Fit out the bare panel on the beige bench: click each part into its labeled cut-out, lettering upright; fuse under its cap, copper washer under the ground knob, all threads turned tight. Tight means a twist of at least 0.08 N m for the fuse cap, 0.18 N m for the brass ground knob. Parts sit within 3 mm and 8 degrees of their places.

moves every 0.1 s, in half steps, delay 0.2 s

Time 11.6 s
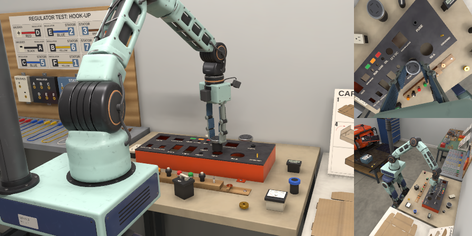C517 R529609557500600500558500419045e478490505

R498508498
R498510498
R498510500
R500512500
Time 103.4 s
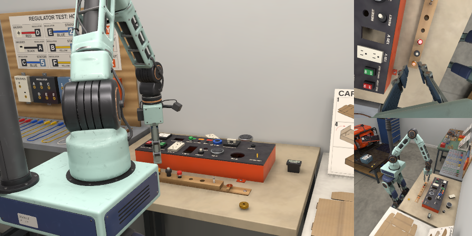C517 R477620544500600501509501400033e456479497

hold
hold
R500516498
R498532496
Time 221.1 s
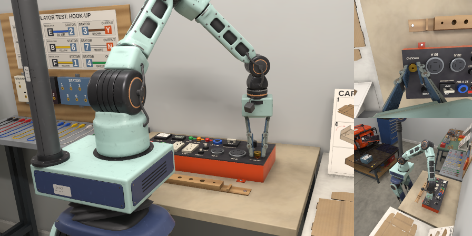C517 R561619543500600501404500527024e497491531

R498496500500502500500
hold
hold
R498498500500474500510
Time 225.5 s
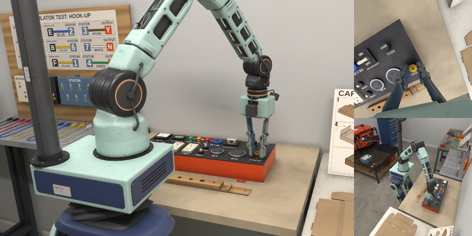C517 R560619543500600501579501439024e514483509

R500498500500614500500
R500498502500614500500
R500498502500614500500
R500498502500614500500
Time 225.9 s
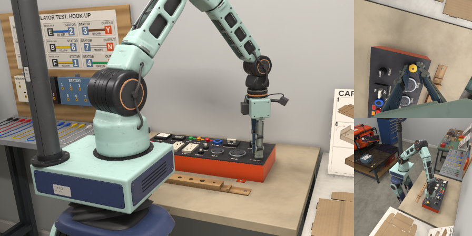C517 R560619543500600501506501400024e509484516

R500498502500614500500
R500498502498614500500
R498498502498612500500
R498498502500612500500
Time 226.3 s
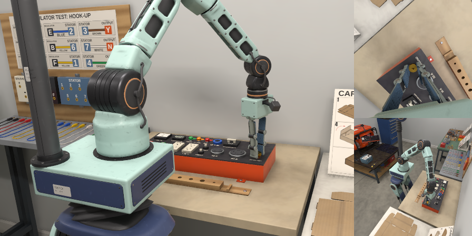C517 R560619543500600501421500438024e503486523

R498498502500610500500
R498498502500592500500
R498498502500564500500
R498496502500534500500
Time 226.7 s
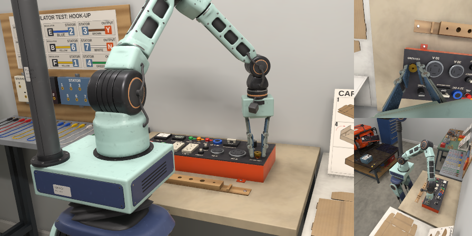C517 R560619543500600501401500516024e498490530

hold
hold
R498496502500476500510
R498498502500448500500
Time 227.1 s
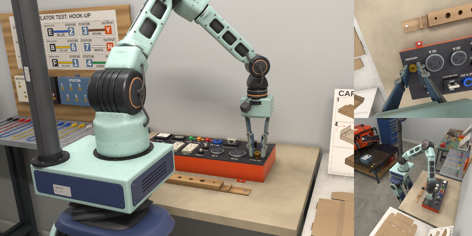C517 R561620543500600501407500537024e496491532

R498498502500418500500
R500500498498396500500
R500500498500386500500
R500500498500386500500
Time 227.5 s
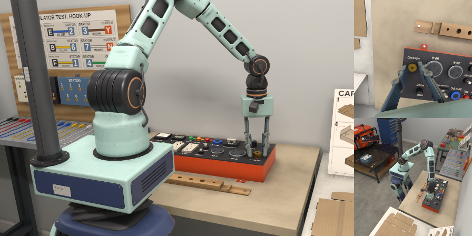C517 R560619543500600501400500503034e498490530

R500500498500386500500
R500502500500386502500
R500500500500386502500
R502500500500388500500
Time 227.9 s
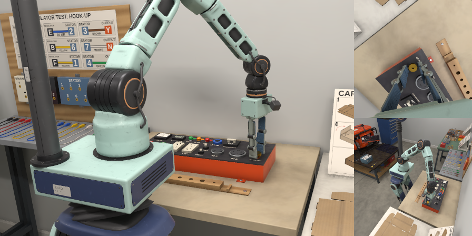C517 R560619543500600501441501419034e503486523

R500500498500386500500
R500500498500386500500
R500500500500388500500
R500500500500388502500
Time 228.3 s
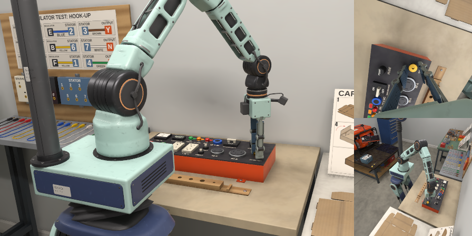C517 R560619543500600500522500402034e509484516

R500500500500386502500
R502500500500386500500
R500502500502388500500
R500502498500388500500
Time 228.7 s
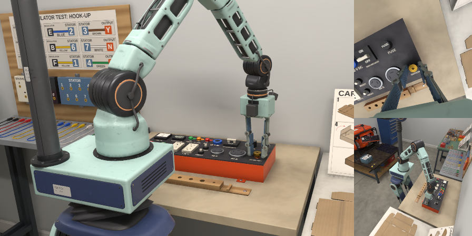C517 R560619543500600500588500453034e514484509

R500500498500386500500
R498500500500386502500
R500500500500386502500
R502500500500386500500
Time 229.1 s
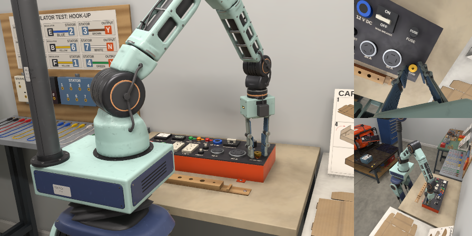C517 R560619543500600501597500525034e519484502

R500500500502386500500
R498500500502390500500
R500500500500412500500
R500500500500440500483
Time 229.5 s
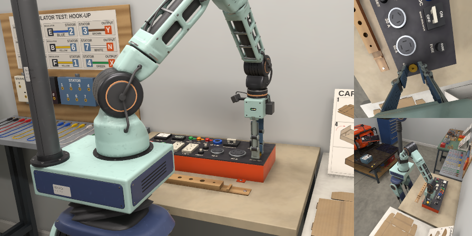C517 R560619543500600501544500590034e525486495

R500500500500490500500
R500502500500538500500
R500500500500578500500
R500500500500602500500
